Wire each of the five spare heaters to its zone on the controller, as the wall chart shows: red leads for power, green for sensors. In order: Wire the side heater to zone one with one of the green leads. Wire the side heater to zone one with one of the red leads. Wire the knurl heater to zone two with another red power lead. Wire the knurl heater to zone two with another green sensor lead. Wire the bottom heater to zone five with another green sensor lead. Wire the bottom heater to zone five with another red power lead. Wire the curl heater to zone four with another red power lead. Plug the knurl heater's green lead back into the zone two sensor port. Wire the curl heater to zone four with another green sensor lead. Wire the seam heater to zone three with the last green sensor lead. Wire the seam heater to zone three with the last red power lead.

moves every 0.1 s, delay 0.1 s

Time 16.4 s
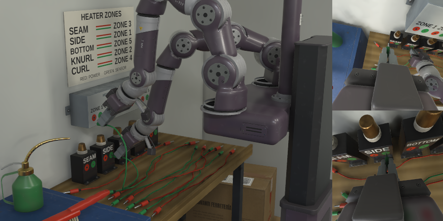C514 R450648663441573535551500586009e510543644 L443602613440571535550499587008e494494586

R503497498500500502500
R506498496
hold
hold
R502499500
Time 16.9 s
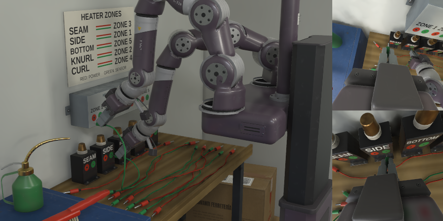C514 R451648662440572535551501586009e511542643 L443602613440571535549499587008e494494586

hold
hold
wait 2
R501498501501500500500
R499498501
R497499502
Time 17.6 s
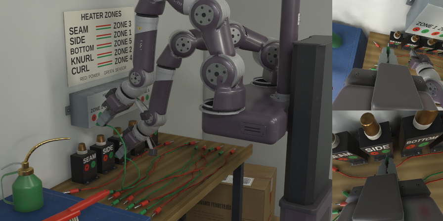C514 R451648662440572535551500586009e511542642 L443602613440571535549499587008e494494586

R495499504
R493498505501500501500
R493498505
hold
R500499501500500500500
